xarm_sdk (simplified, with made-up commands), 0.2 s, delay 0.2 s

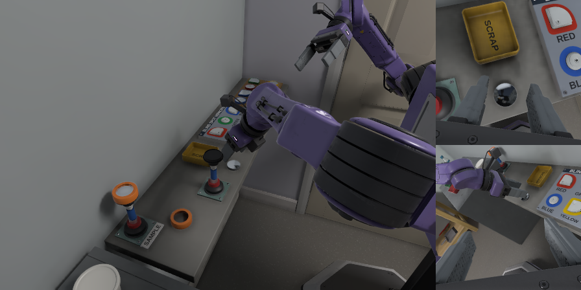R 354 -287 235, 47 73 -49, 61 -67 -43, 94. L 538 -75 52, 41 -28 -87, -57 -82 0, 52. Base. Camera 436 521 518, 19 -78 -59, -97 -23 -1
right.set_servo_cartesian([354.1, -286.7, 235.3, -139.3, -49.3, 8.9])
right.set_gripper_position(850)
left.set_servo_cartesian([538.5, -74.5, 52.5, -179.9, -29.6, -34.5])
left.set_gripper_position(473)
base.move(0.0, 0.0, 0.0)

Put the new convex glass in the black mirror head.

right.set_servo_cartesian([354.0, -286.6, 235.3, -139.3, -49.3, 8.9])
left.set_servo_cartesian([538.9, -74.7, 30.6, -180.0, -29.1, -34.5])
base.move(-0.1, 0.0, 0.0)
